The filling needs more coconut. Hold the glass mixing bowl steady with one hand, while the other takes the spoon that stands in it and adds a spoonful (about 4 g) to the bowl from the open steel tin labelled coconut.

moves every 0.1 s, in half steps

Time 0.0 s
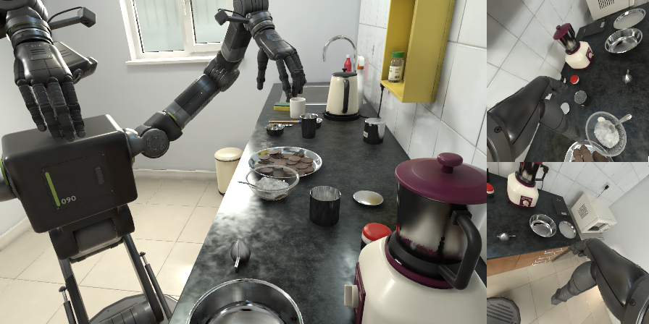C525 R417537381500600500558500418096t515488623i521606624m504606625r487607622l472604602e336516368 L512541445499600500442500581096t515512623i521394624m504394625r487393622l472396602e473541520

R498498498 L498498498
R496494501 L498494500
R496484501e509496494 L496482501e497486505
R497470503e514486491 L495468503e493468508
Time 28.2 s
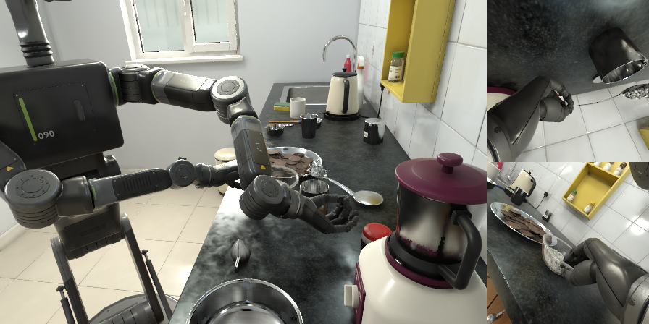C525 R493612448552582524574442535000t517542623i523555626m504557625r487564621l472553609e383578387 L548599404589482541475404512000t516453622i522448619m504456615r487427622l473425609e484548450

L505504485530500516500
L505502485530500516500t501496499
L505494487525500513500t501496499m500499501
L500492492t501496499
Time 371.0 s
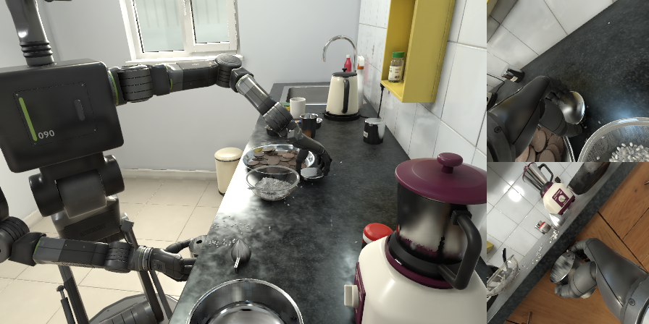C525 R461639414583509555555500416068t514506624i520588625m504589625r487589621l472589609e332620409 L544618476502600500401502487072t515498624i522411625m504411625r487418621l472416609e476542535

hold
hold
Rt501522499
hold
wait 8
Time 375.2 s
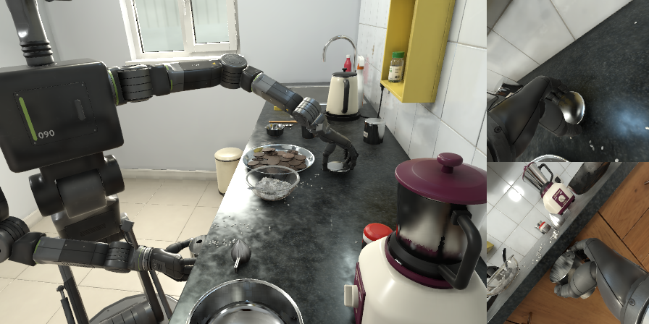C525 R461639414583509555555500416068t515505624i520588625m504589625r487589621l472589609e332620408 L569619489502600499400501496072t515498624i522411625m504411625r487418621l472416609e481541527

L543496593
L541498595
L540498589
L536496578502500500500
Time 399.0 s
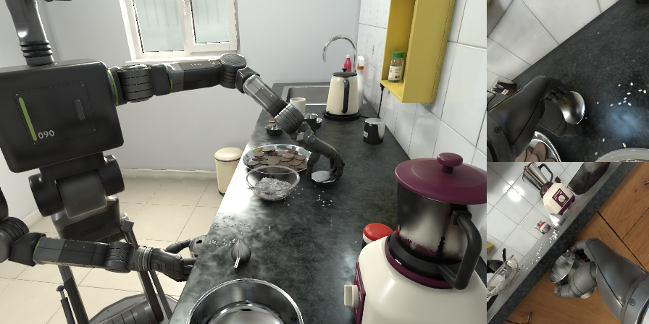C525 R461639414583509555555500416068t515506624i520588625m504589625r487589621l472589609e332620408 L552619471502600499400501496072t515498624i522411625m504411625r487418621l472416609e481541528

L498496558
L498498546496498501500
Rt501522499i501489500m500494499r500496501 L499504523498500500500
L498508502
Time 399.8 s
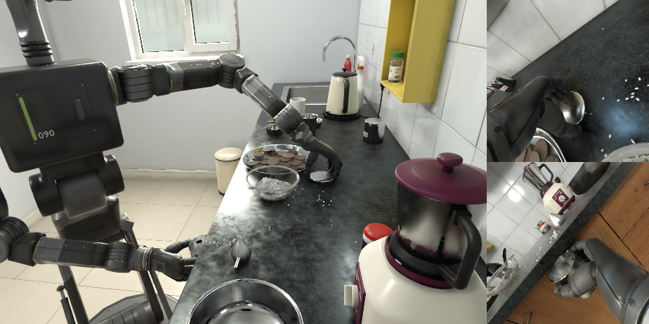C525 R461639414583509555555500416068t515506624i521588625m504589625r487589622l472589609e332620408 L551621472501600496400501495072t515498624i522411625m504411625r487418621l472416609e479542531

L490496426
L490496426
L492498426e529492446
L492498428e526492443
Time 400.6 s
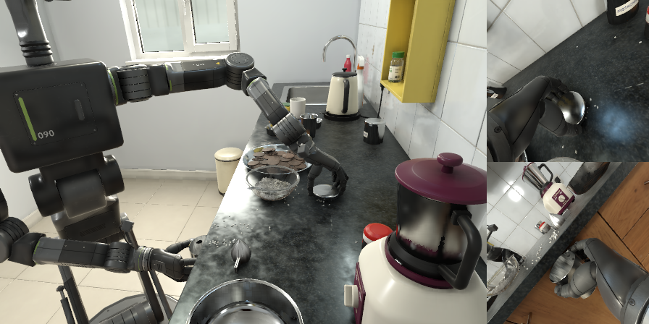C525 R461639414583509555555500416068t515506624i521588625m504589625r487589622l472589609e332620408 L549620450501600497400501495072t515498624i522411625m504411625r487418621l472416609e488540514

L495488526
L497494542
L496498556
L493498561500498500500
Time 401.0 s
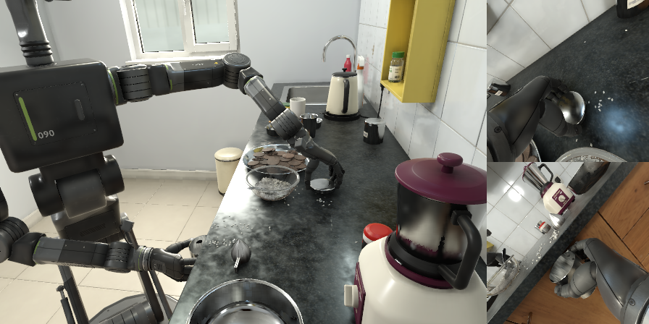C525 R461639414583509555555500416068t515506624i521588625m504589625r487589622l472589609e332619408 L548619459501600497400501495072t515498624i522411625m504411625r487418621l472416609e485540521

L494496559500494500500
L496498546500492500500
L497504523500490500500
L496510501500488500500
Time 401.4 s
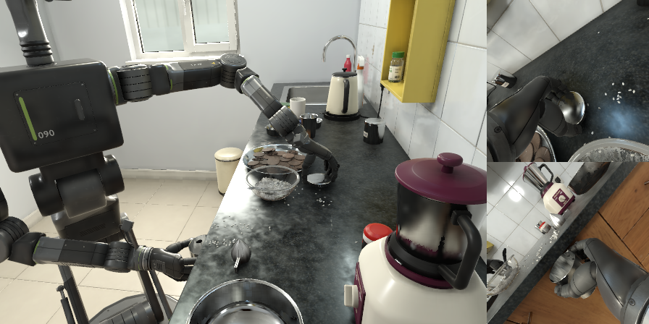C525 R461638414583509555555500416068t515506624i521588625m504589625r487589622l472589609e332619408 L547620467502600496401501489072t515498624i522411625m504411625r487418621l472416609e481541528

L495506477500490500500
L495502460500490500500
L493498438
L489498421
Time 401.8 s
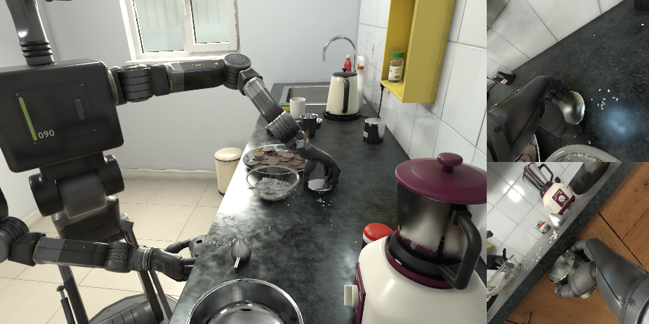C525 R461639414583509555555500416068t515506624i521588625m504589625r487589622l472589609e332620408 L546621458502600496401501483072t515498624i522411625m504411625r487418621l472416609e485541521

L487496411502504500500
L486498409502508500500e525492429
L487498411500510500500e520490432
L487496415500512500500
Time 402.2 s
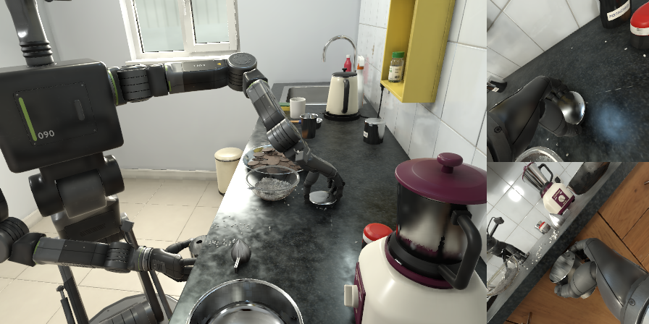C525 R461639414583509555555500416068t515506624i521588625m504589625r487589622l472589609e332620408 L544621439501600497401501489072t515498624i522411625m504411625r487418621l472416609e490539506

L489498433500510500500
L494496452500510500500
L500492480
L506486499500504498500
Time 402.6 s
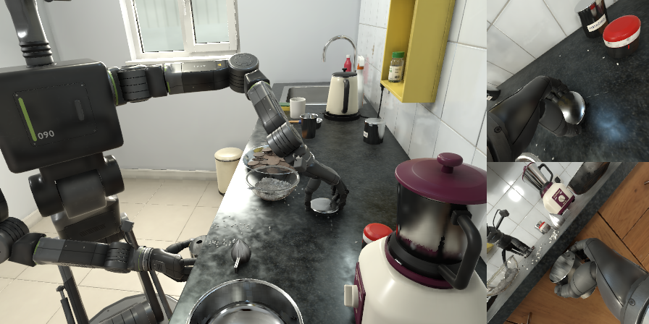C525 R461639414583509555555500416068t515506624i521588625m504589625r487589622l472589609e332620408 L544620431501600497400501494072t515498624i522411625m504411625r487418621l472416609e492539498

L522486518500502500500
L537492529
L552496540500500502500
L557498545500500502500
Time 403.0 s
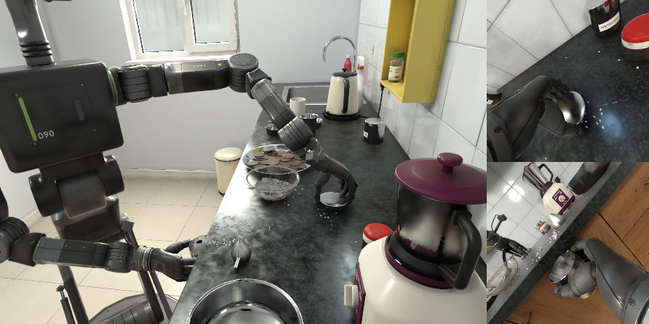C525 R461639414583509555555500416068t515506624i521588625m504589625r487589622l472589609e332620408 L551619436500600497400500495072t515498624i522411625m504411625r487418621l472416609e491539501

L554496541500500502500
L544496531502500502500
L525496519
Rt502522498i499489500r500497500
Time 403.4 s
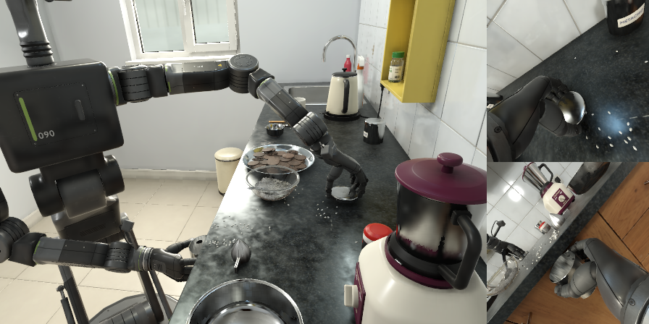C525 R461639414583509555555500416068t515506624i521588625m504589625r487589622l472589609e332620408 L560619443499600498400498495072t515498624i522411625m504411625r487418621l472416609e491540501

hold
hold
hold
hold
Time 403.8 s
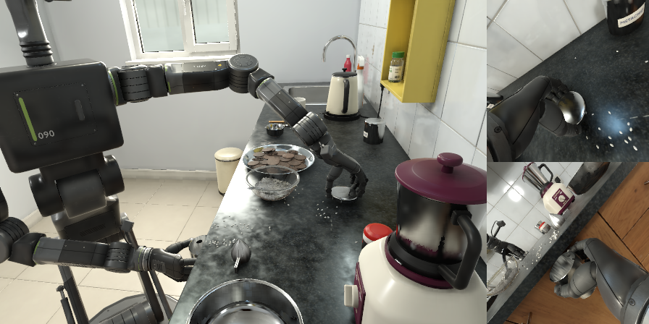C525 R461639414583509555555500416068t516506624i520588625m503589625r487589622l472589609e332620408 L560619443499600498400499495072t515498624i522411625m504411625r487418621l472416609e491540501

L498498500
hold
hold
hold
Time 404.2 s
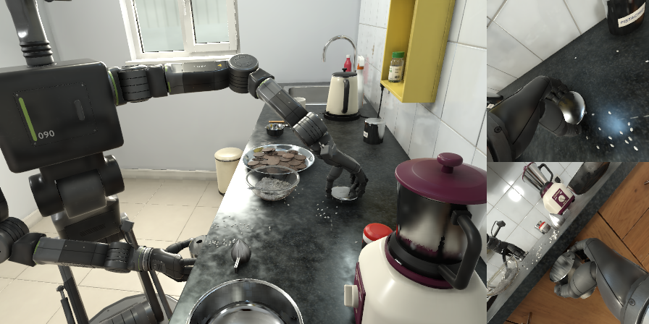C525 R461639414583509555555500416068t516506624i520588625m503589625r487589622l472589609e332620408 L560619443499600498400499495072t515498624i522411625m504411625r487418621l472416609e491540501

Rt500522499i500488500m501494499
L496500501
L492506500498500500500
L484508493
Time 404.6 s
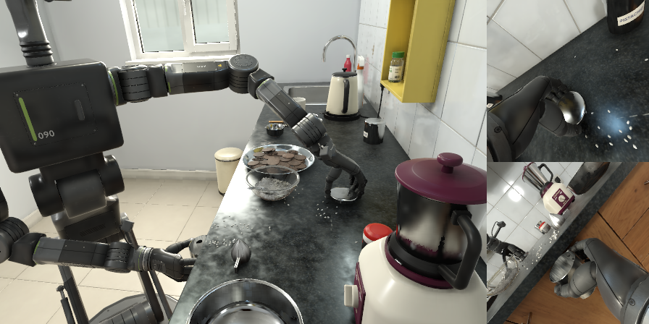C525 R461639414583509555555500416068t516506625i520588625m504589625r487589622l472589609e332620408 L560620443499600498400498495072t515498624i522411625m504411625r487418621l472416609e491540502

L476502485
L464496475
L447496465e501492496
L435496457e502490489
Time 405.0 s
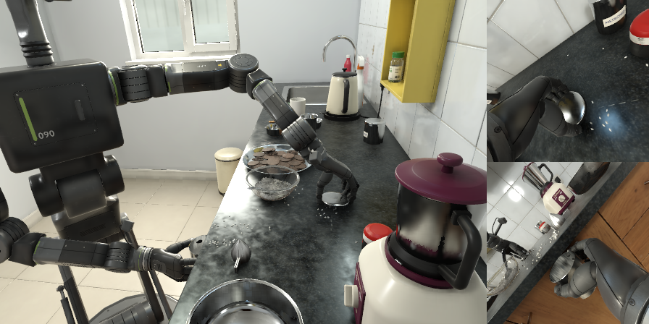C525 R461639414583509555555500416068t516506625i520588625m504589625r487589622l472589609e332620408 L551620438499600497400499495072t515498624i522411625m504411625r487418621l472416609e491540501

Rt499522498r501497500 L433496455
L433498455
L433500455
L442498460
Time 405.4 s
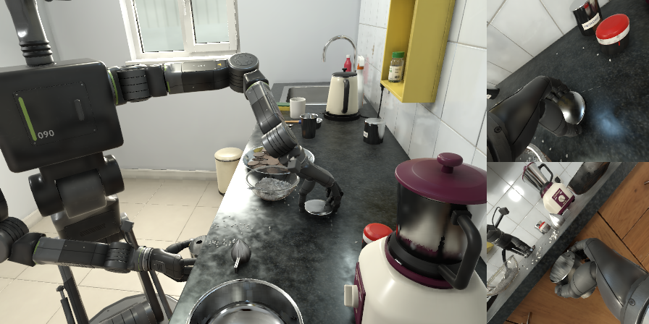C525 R461639414583509555555500416068t514506624i520588625m504589625r488590622l472589609e332619408 L537620428499600497400499495072t515498624i522411625m504411625r487418621l472416609e492539498

L457498471
L472494484
L489488498
L506486517
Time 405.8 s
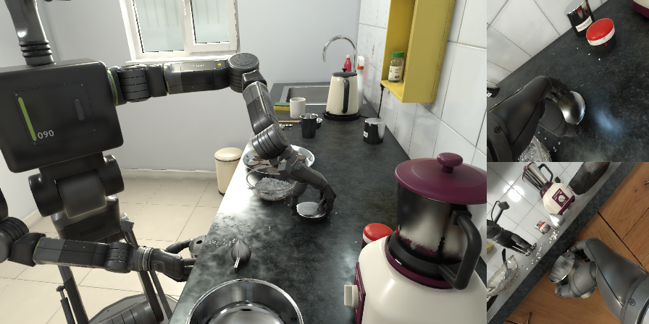C525 R461639413583509555555500416068t514506624i520588625m504589625r488590622l472589609e332619408 L533619426499600498400499495072t515498624i522411625m504411625r487418621l472416609e492539496

L521490540
L530496561500500498500
L538498578
Rt502522499 L538498580498500498500
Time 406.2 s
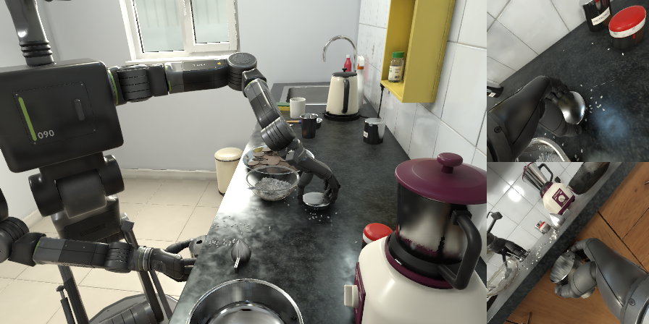C525 R461639414583509555555500416068t514506624i520588625m504589625r488590622l472589609e332619408 L540619439499600497400499495072t515498624i522411625m504411625r487418621l472416609e490539506

L536496572
L525500548
L508508517
L495508489
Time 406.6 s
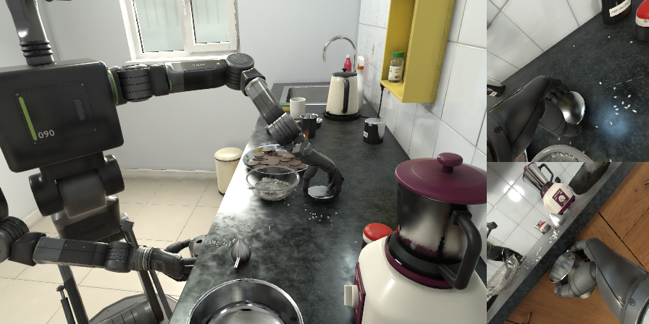C525 R461639414583509555555500416068t515506625i520588625m504589625r488590622l472589609e332619408 L545620448500600496400499495072t515498624i522411625m504411625r487418621l472416609e488540514

L485504470
L478498454e513494464
L467498435e514488452
L462496420
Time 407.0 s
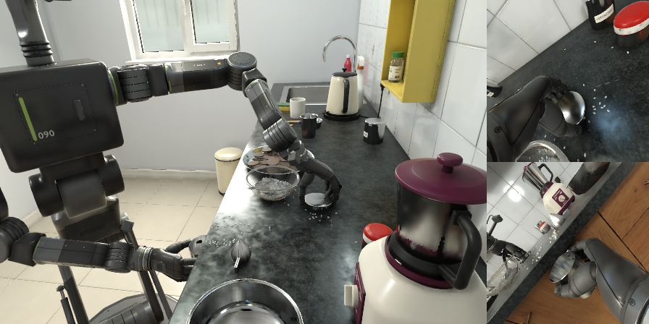C525 R461639414583509555555500416068t515506625i520588625m504589625r488590622l472589609e332620408 L540620437500600496400500495072t515498624i522411625m504411625r487418621l472416609e490539507

L459496415
L457498417
L460498419
L464498430
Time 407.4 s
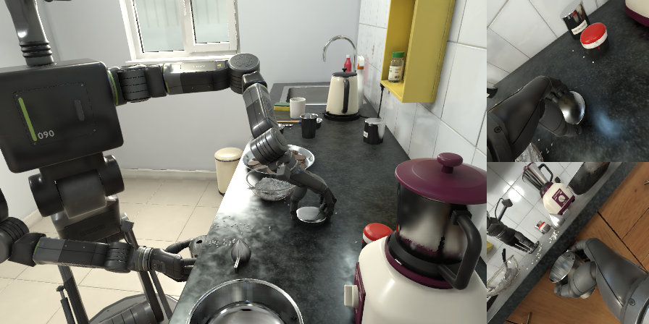C525 R461639414583509555555500416068t515506625i520588625m504589625r488590622l472589609e332620408 L532620419500600497400500495072t515498624i522411625m504411625r487418621l472416609e492539492

L472496447
L483494469
L496488493
L511486512
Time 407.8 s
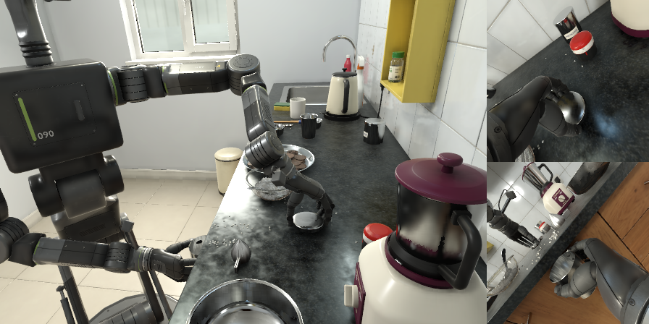C525 R461639413583509555555500416068t515506625i520588625m504589625r488590622l472589609e332620408 L530619414500600497400500495072t515498624i522411625m504411625r487418621l472416609e492539486

L522490528
L533496538
L543496548
L543496548502500502500
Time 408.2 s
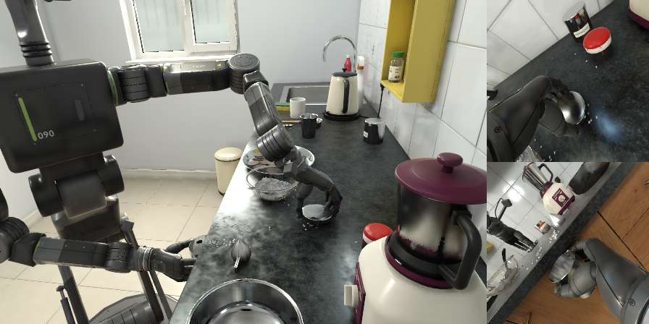C525 R461639414583509555555500416068t515506625i520588625m504589625r488590622l472589609e332620408 L537619423499600497400499495072t515498624i522411625m504411625r487418621l472416609e492539492

L538496543
L525496529
hold
L500498502
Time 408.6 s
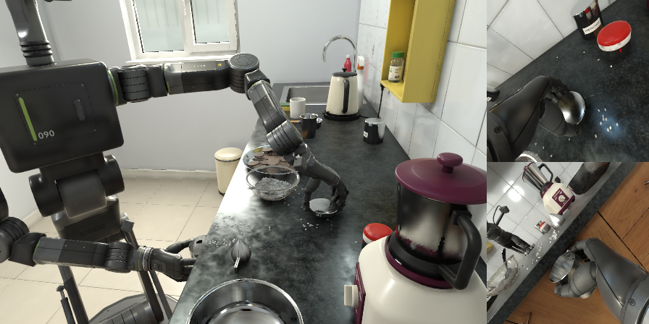C525 R461639414583509555555500416068t515506625i520588625m504589625r488590622l472589609e332620408 L542619428499600497400499495072t515498624i522411625m504411625r487418621l472416609e492539496

hold
hold
hold
L495504497
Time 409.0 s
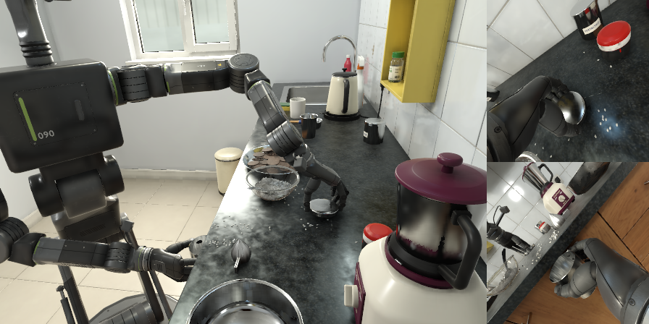C525 R461639414583509555555500416068t515506625i520588625m504589625r488590622l472589609e332620408 L542619428499600497400499495072t515498624i522411625m504411625r487418621l472416609e492539496

L492508493
L482506485
L470500476e502492483
L453498461
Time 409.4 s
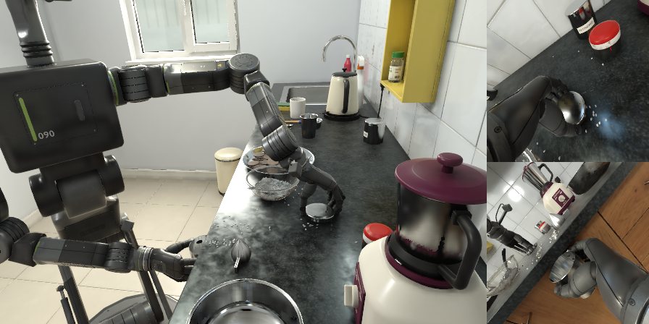C525 R461639414583509555555500416068t515506625i520588625m504589625r488590622l472589609e332620408 L538620424499600497400499495072t515498624i522411625m504411625r487418621l472416609e492539494

L440496450
L432498443
L432498443
L432498443500502500500
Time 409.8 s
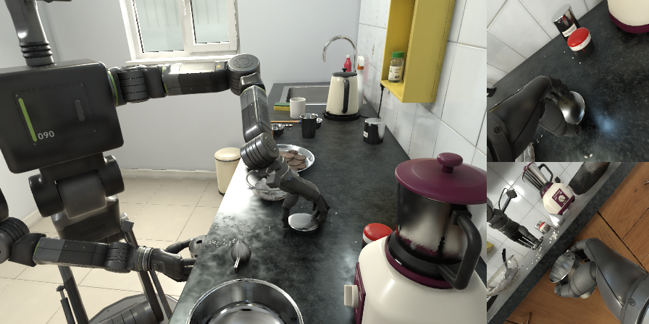C525 R461639414583509555555500416068t515506625i520588625m504589625r488590622l472589609e332620409 L526620414499600498400499495072t515498624i522411625m504411625r487418621l472416609e492538485

L435496447
L447498456
L463498469
L484492483
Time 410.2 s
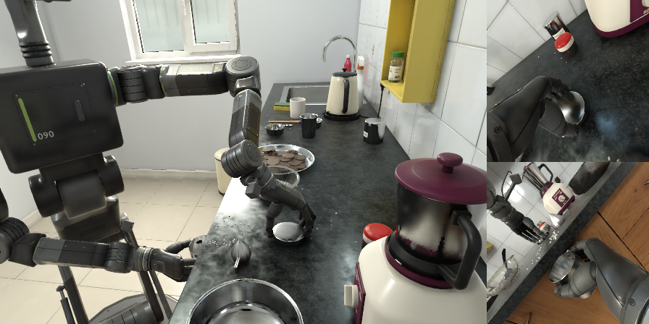C525 R461639413583509555555500416068t515506625i520588625m504589625r488590622l472589609e332620409 L515620404499600498400499496072t515498624i522411625m504411625r487418621l472416609e492539477

L505486493
L535486492502500500500
L561492487503500497500
L572496482503500495500
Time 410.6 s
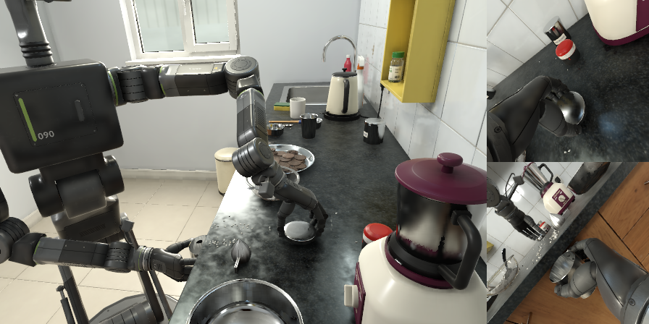C525 R461639414583509555555500416068t515506625i520588625m504589625r488590622l472589609e332620409 L524619402500600499400500496072t515498624i522411625m504411625r487418621l472416609e492539474

L568498483
L543496491502500498500
L514496497
L498496500500500498500
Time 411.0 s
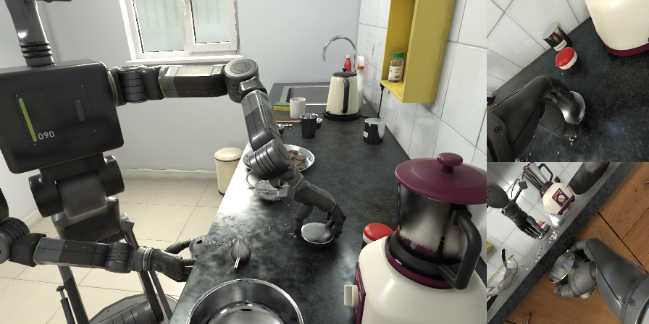C525 R461639413583509555555500416068t515506625i520588625m504589625r488590622l472589609e332620409 L532619400501600500400501496072t515498624i522411625m504411625r487418621l472416609e491540471

hold
hold
hold
hold
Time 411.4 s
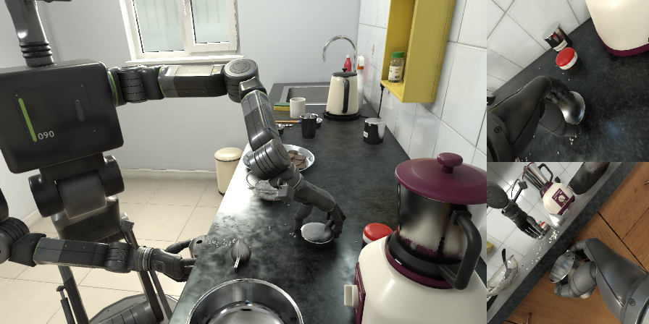C525 R461639413583509555555500416068t515506625i520588625m504589625r488590622l472589609e332620409 L532619400501600500400501496072t515498624i522411625m504411625r487418621l472416609e491540471

hold
hold
hold
hold
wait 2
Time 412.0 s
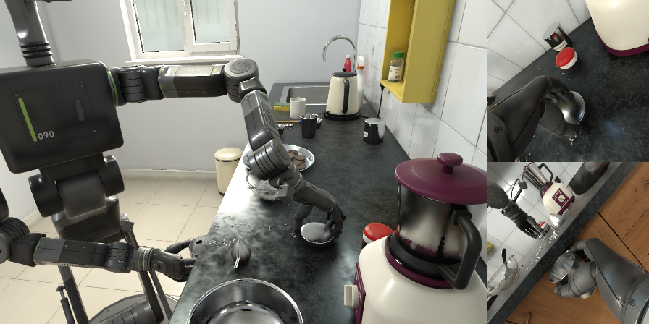C525 R461639413583509555555500416068t515506625i520588625m504589625r488590622l472589609e332620409 L532619400501600500400501496072t515498624i522411625m504411625r487418621l472416609e491540471

L499496523500490498500
L502496549500480498500e504490528
L505496569500474498500
L507496576500472498500
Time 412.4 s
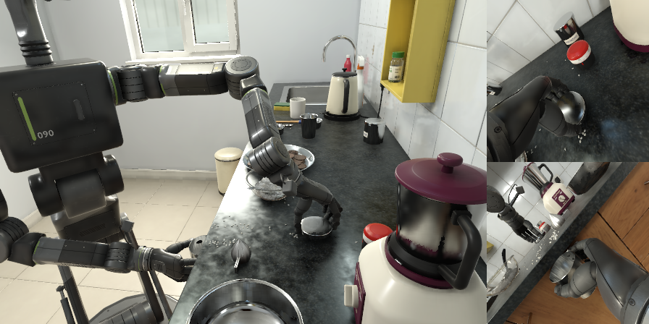C525 R461638413583509555555500416068t515506625i520588625m504589625r488590622l472589609e332619408 L533619408502600500401502484072t515498624i522411625m504411625r487418621l472416609e492538476

L505498581500470500500
L505496581500468500500
L505496581500466500500
L505498581500466500500
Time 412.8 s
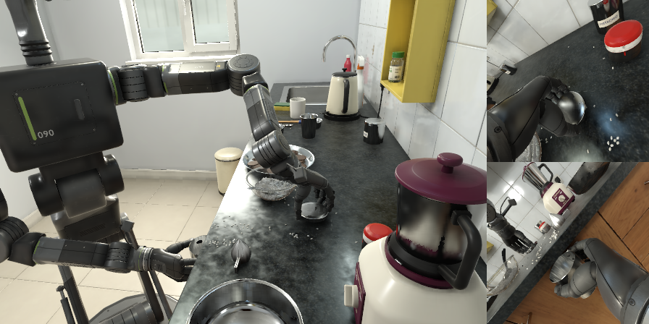C525 R461639414583509555555500416068t515506625i520588625m504589625r488590622l472589609e332619408 L534619425503600500408503462072t515498624i522411625m504411625r487418621l472416609e492538486

L505498581500464500500
Ri501489500m500494500r500497500 L505498579502464500500
L503496571502468502500
L498498558500474502500
